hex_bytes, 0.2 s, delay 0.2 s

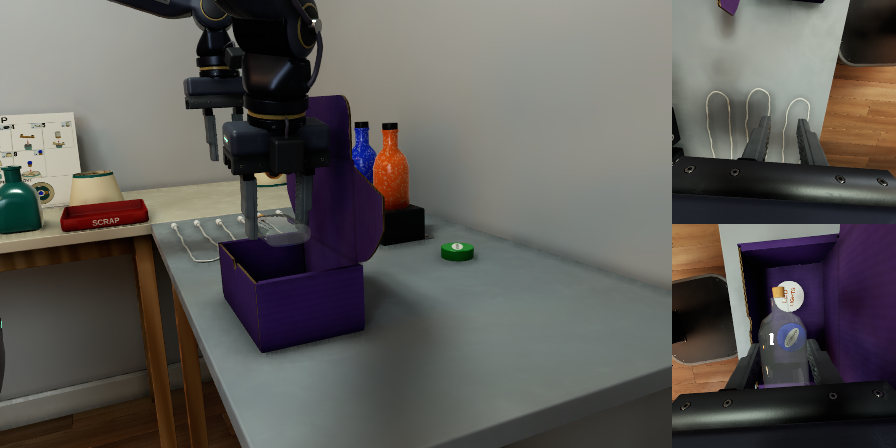R -76 140 619, -9 98 19, 92 0 40, 51. L -185 77 895, 0 100 0, -92 0 -39, 30. Base. Camera 266, -1 22 97, 100 4 0

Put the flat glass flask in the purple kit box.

7F481884B8008008009D9800800800800800800BB0800800800
